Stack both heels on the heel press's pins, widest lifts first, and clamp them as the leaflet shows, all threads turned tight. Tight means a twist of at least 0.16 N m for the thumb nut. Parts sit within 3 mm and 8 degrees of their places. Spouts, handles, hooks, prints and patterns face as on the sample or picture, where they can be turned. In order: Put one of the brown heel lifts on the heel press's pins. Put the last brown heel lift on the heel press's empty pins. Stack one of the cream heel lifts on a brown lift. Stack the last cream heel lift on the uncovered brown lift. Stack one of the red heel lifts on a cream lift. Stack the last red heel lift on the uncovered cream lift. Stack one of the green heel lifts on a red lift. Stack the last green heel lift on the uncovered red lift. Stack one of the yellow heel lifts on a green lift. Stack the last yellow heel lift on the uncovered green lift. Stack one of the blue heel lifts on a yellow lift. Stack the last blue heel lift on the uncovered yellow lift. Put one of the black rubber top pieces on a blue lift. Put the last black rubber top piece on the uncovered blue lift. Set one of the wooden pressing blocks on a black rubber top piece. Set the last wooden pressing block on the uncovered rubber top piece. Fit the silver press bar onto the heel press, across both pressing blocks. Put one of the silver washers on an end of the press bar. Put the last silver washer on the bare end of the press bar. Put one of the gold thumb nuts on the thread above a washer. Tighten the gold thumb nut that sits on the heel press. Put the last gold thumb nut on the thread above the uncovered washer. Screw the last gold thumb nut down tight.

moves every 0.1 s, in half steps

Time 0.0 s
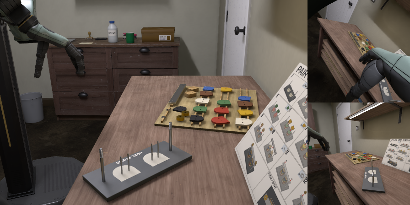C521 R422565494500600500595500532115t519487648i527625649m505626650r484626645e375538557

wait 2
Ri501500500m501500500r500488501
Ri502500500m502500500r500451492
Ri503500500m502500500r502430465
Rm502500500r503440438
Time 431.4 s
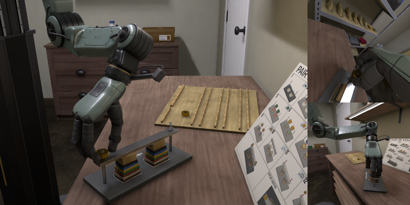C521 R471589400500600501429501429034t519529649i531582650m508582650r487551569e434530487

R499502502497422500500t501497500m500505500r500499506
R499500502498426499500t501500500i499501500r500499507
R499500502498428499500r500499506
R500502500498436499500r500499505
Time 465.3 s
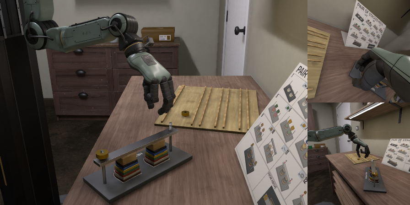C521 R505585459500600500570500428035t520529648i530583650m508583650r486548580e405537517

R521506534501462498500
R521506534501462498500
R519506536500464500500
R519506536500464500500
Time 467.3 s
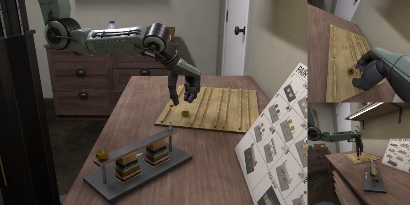C521 R528594499500600500579500561035t520529648i530583650m508583650r486548580e426535508

R515518529500470500500
R513518522500476500500
R509518514500484500500
R505516507500492500500
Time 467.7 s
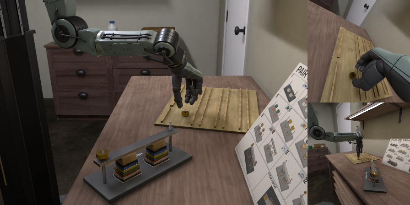C521 R530598503500600499568501573035t520529648i530583650m508583650r486548580e432534506

R502510504501496498500
R502504501
R500502500500500500500
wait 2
R500500500
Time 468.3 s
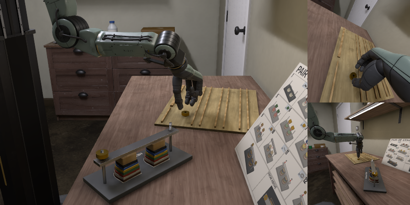C521 R530600503500600500567500574035t520529648i530583650m508583650r486548580e433534506

hold
hold
R501510498
R501522498
R501528498
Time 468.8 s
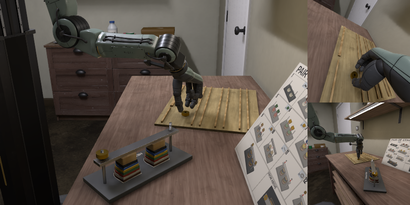C521 R531603503500600500567500574035t520529648i530583650m508583650r486548580e434534506

R501528498
R498524499
R497518500500500500500
R499510502
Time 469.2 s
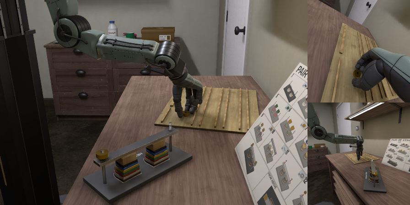C521 R530608503500600500567500574035t520529648i530583650m508583650r486548580e435533505

hold
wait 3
Rt500503501i500496500m500496500
Rt500504501i500495500m500495500
Rt500505500i500495500m500495500
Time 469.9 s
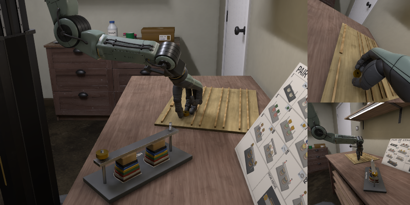C521 R530608503500600500567500574030t520531649i530580650m508580650r486548580e435533505

Rt500506500i500494500m500495500
Rt500505500i500495500m500495500
Rt500501500i500494500m500495500
Rt500504499i500498499m500498499r500500499
